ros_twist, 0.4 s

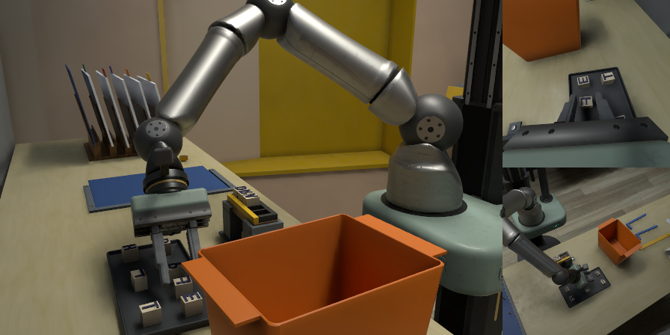R 572 108 36, 6 71 -71, 100 -9 0, 35. Camera 703 679 360, -37 -88 -28, -92 39 -2

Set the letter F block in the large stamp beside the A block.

twist: {linear: {x: 0.000, y: -0.002, z: -0.004}, angular: {x: 0.00, y: 0.00, z: 0.00}}
gripper: {position: 0.015}
